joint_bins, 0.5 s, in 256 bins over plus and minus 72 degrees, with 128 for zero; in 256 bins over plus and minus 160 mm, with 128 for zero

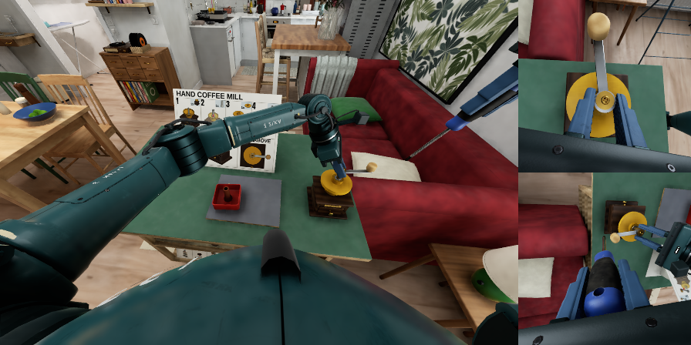R joints 114 69 -83 92 -69 106 16, 434 -362 1243, 11 24 -97, -26 94 20, 32. L joints 76 -6 -77 62 -88 68 -40, 467 -201 1027, -12 -56 -82, -98 21 0, 23. Torso joints 468. Base. Head 5 48. Camera 108 7 1394, 67 6 -74, 9 -100 0

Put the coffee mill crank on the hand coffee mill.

128 128 128 128 128 128 128 0 127 128 127 128 127 127 127 1 128 128 128 128 128 128
